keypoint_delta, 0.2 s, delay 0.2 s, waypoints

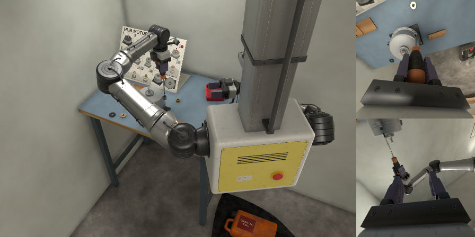R 122 914 1132, -99 0 -10, 10 0 -99, 56. L -111 841 1224, 0 100 0, 54 0 -84, 29. Base. Camera 1922, -3 69 72, 100 4 0

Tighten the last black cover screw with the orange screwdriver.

R499500502500501497502500497 L500509501496499505503499496 B501500500
